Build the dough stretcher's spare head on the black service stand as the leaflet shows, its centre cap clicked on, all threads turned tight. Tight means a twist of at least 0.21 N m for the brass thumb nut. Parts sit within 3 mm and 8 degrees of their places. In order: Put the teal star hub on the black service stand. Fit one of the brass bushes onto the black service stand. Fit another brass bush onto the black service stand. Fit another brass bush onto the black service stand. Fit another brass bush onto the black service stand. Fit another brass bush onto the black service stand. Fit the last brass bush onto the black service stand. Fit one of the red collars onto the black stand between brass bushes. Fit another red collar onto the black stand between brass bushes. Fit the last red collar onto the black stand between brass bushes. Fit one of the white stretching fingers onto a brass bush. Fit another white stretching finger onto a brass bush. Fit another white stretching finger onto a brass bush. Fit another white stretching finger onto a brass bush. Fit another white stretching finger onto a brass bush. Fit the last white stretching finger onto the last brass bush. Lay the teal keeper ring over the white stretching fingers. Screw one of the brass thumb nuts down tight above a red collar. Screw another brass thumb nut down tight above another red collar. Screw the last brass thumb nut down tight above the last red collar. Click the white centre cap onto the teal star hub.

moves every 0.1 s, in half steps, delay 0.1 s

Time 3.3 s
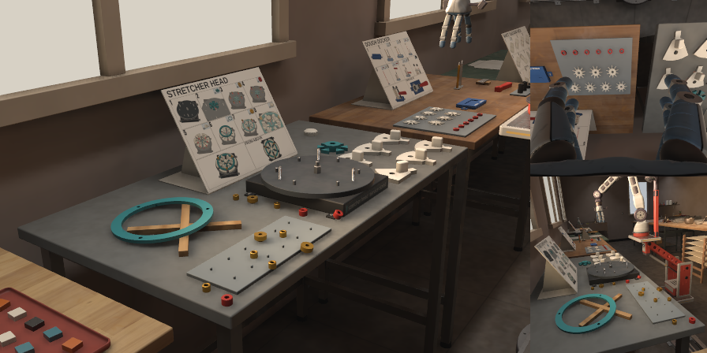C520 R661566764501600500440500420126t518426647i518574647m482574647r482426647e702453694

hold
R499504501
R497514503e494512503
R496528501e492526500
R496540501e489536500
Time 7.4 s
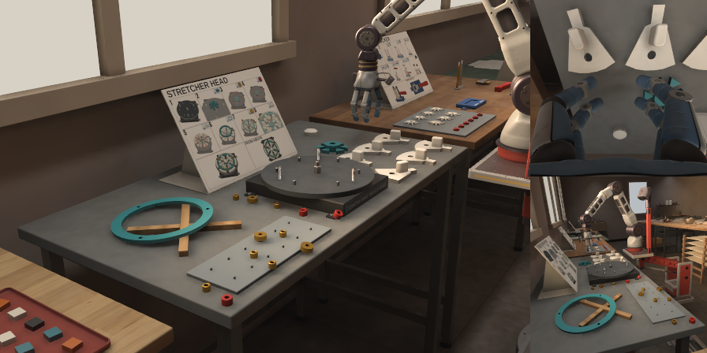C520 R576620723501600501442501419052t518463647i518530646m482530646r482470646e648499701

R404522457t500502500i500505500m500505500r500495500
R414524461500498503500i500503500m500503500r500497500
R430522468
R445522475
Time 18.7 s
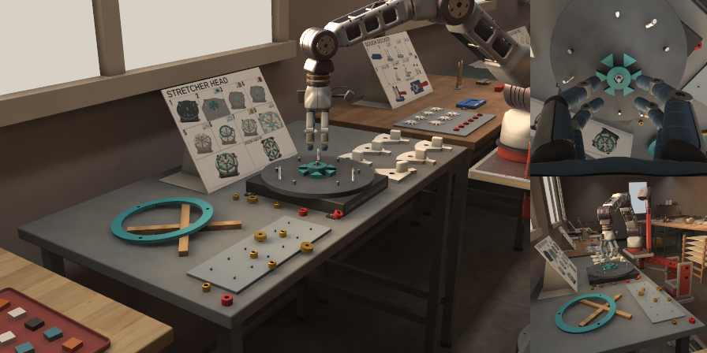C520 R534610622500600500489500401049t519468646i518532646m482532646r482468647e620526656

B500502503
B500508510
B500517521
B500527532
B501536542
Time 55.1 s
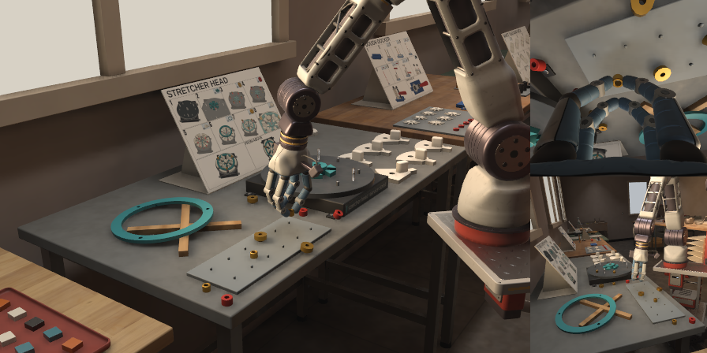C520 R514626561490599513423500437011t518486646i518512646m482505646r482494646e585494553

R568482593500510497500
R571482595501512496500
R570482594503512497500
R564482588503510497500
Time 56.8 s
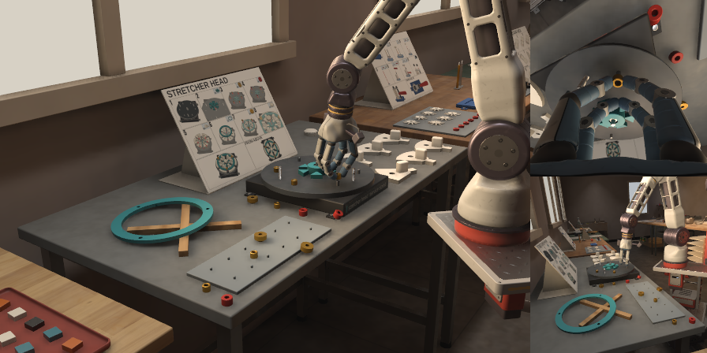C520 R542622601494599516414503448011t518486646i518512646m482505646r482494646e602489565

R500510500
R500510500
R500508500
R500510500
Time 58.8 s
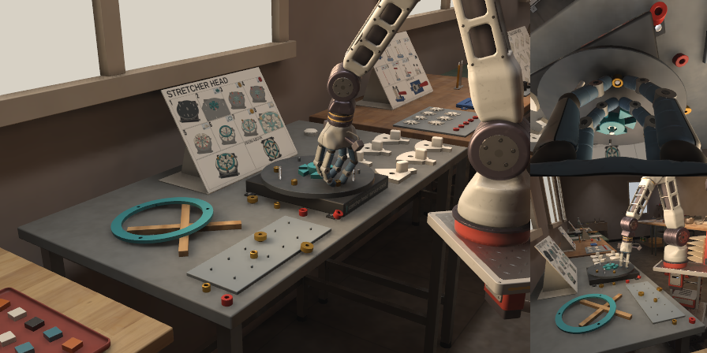C520 R542626601494598516414503448015t518483646i518514646m482507646r482492646e599490566

Rt500496500i500505500m500504500r500496500
Rt500494500i500508500m500509500r500491500
Rt500496501i500509501m500511501r500490501
Rt500499500i500507501
R500492500t500502500i500505501
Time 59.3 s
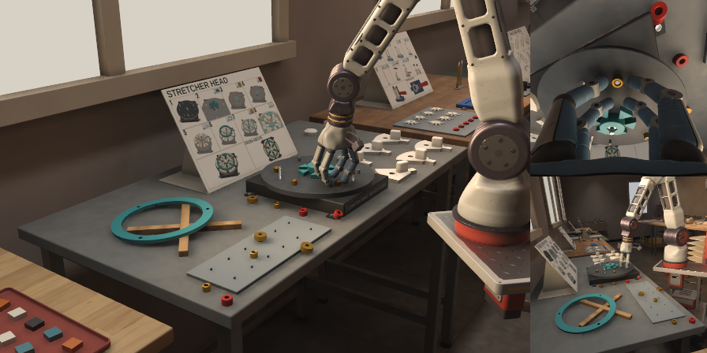C520 R542626601494598516414503448027t518479647i518521646m482517647r482483646e599490566

R500476497i500504501m500502500
R490464484i500499501
R469464457i500496500
R451472433500496500500t500499500i500497500m500501500r500498500
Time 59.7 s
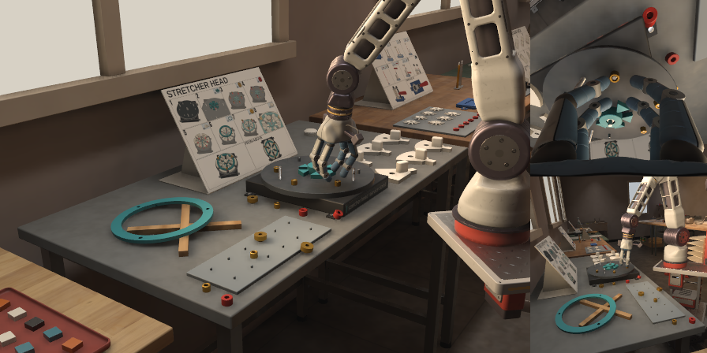C520 R539620596494598516414503448026t518480646i518522647m482519647r482482647e603488562

R441488417500494500500
R436502409499494501500i500499500m500501500
R433510406497494500500
R433510409497494500500
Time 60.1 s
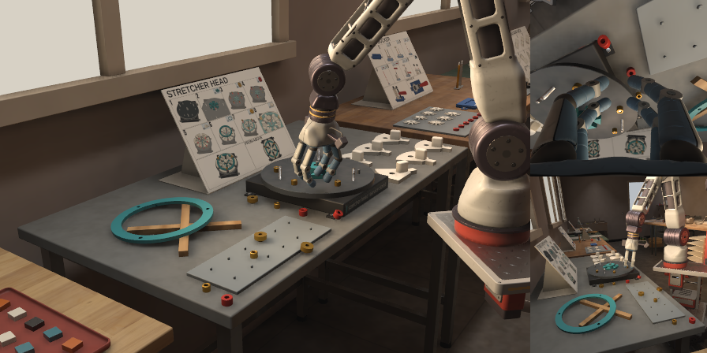C520 R527619579493598516416503445026t518479646i518521647m482520647r482480647e599489559

R434512407499492501500
R434512407497492503500
R434512407497492503500
R433510409499492501500
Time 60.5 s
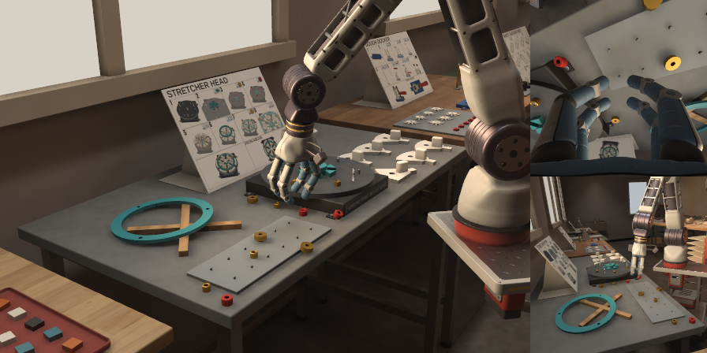C520 R511622556491598515420502440025t518479647i518520647m482520647r482480647e585494551

R433510409499492501500
R436512412497492503500
R441512417497494503500
R450512429499496501500
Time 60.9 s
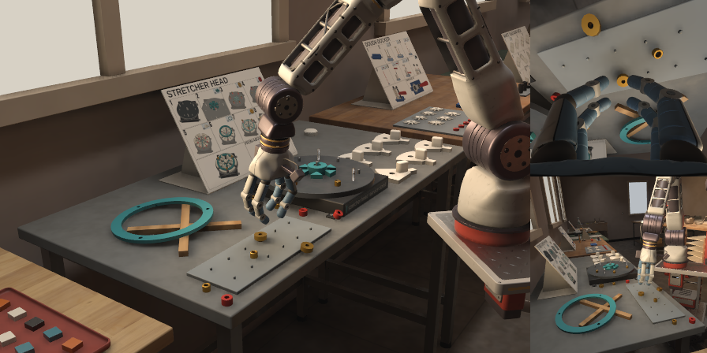C520 R499624539490598514423501436025t518479646i518520647m482520647r482480647e577498545

R460514442
R469516457499498501500
R482518476
R493516490
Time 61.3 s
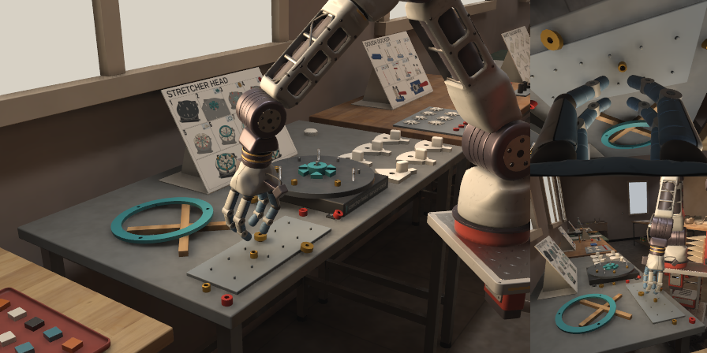C520 R491628527489598514424501435025t518479647i518520647m482520647r482480647e568504538

R497508497
hold
hold
R501514499500498500500
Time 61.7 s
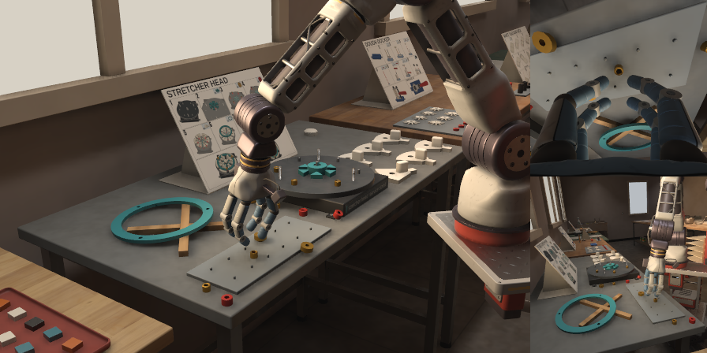C520 R491629526489598514424501435025t518479646i518520647m482520647r482480647e567505538

R500526497
R499532499
R500528500
R500524500
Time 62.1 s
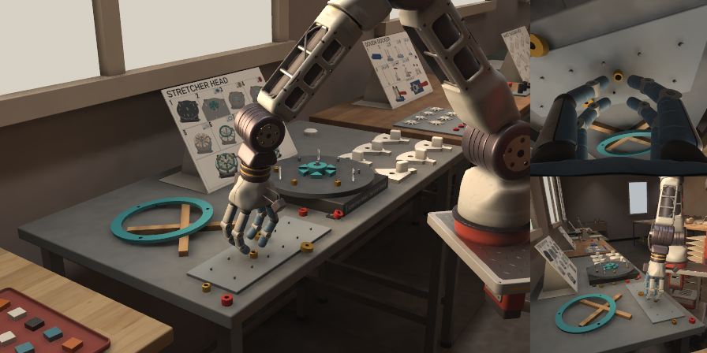C520 R491635526489598514425501434025t518479646i518520647m482520647r482480647e564507536

R500518500
hold
hold
Rt500502500i500498500m500498500r500502500
Rt500505500i500495500m500495500r500505500
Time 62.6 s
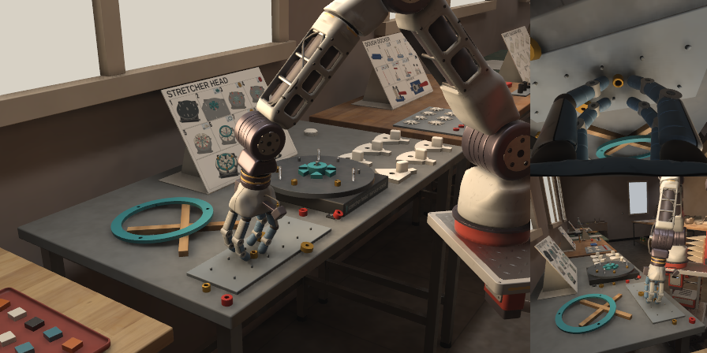C520 R491637526489598514425501434024t518480646i518520647m482520647r482480647e563508536

Ri500495500m500495500r500505500
Rt500505500i500495500m500495500r500505500
Rt500505500i500494500m500495500r500505500
Rt500505500i500494500m500495500r500505500
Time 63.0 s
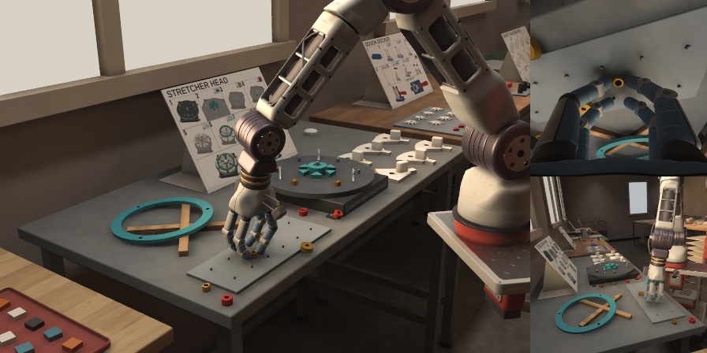C520 R491637526489598514425500434014t518486647i518515647m482514647r482486647e563508536

Rt500499500i500499500m500494500r500506500
Ri500499499m500494500r500506500
Rm500494500r500506500
Rt500503499i500495498m500498499r500502499
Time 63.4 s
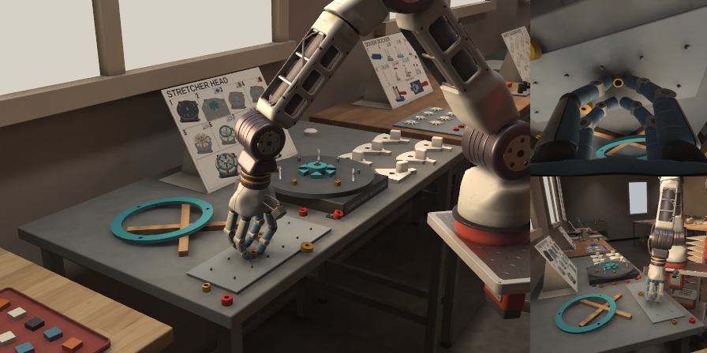C520 R491637526489598513425500434015t518484647i518515647m482507647r482492647e563508536

Rt500508497i500489496m500493496r500507496
Rt500511496i500484494m500488493r500512493
Rt500512495i500483493m500487493r500513493
R500496500
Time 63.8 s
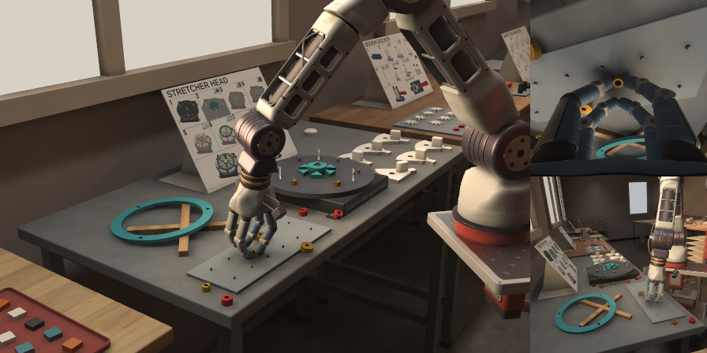C520 R491637526489598514425501434011t518486646i518513646m482506645r482494645e563508536

R500490500
R500482500
R500478500
R500476500
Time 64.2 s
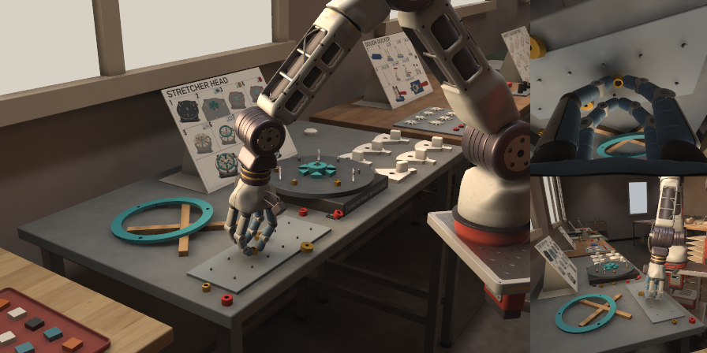C520 R491634526489598514425500434011t518486646i518513646m482505645r482494645e565506537

R500478500
R500486500
hold
hold
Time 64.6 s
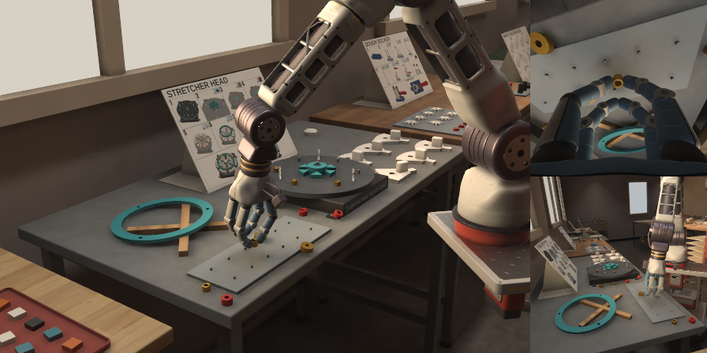C520 R491631526489598514425501434011t518486646i518513646m482505645r482494645e566505537

R507492510
R518482524
R535478547
R550480568
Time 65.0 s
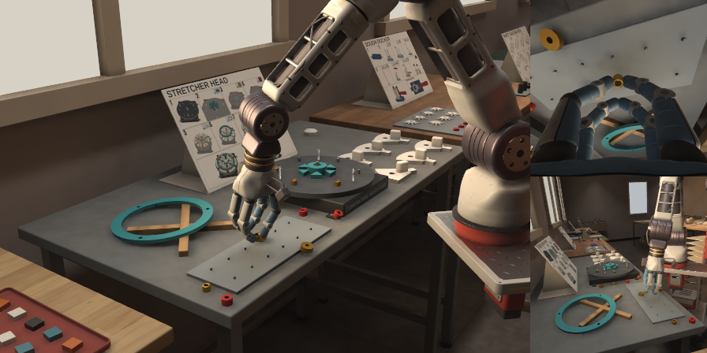C520 R495628531489598514425501434011t518486646i518513646m482505645r482494645e571502540

R560482584
R566484590
R567484594
R567482594
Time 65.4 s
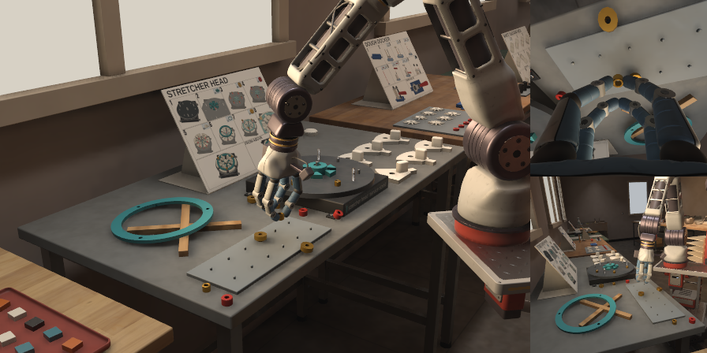C520 R508624551489598513425500434011t518486646i518513646m482505645r482494645e583495550

R567484591
R567484591
R567484594
R567482594
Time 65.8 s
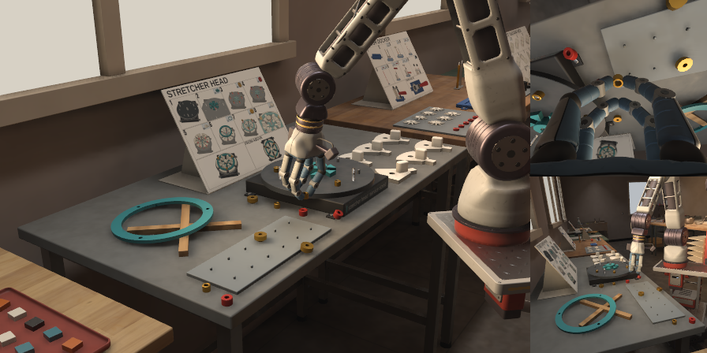C520 R523620572489599513425500434011t518486646i518513646m482505645r482494645e596490557

R566484593
R567484591
R568484593503500500500
R567482594
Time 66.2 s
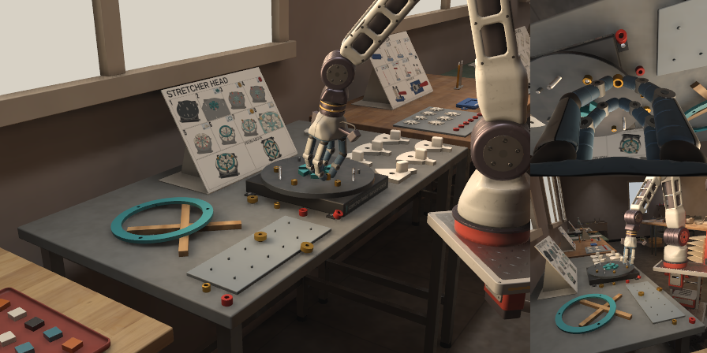C520 R537616593488598513425500434011t518486646i518513646m482505645r482494645e608487560

R567484594
R566486593
R560492587
R553504577
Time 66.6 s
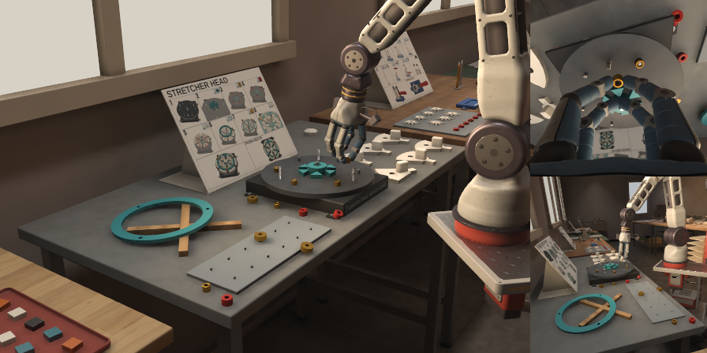C520 R551614613488598513425499434011t518486646i518513646m482505645r482494645e614487563

R540520558503500497500
R527534538
R511536520
R503528506
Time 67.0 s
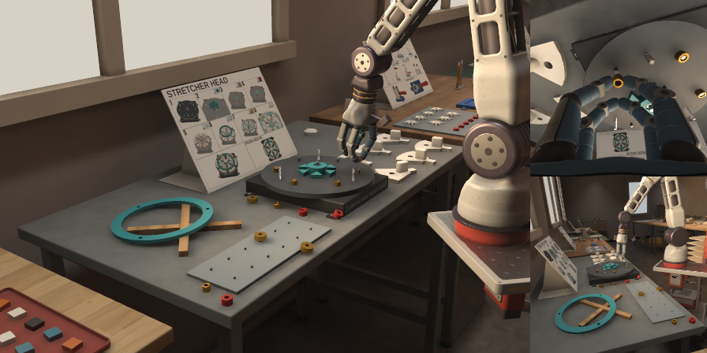C520 R557620622489598513425500434011t518486646i518513646m482505645r482494645e611488568

R500514500
hold
R500500500
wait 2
R499504501
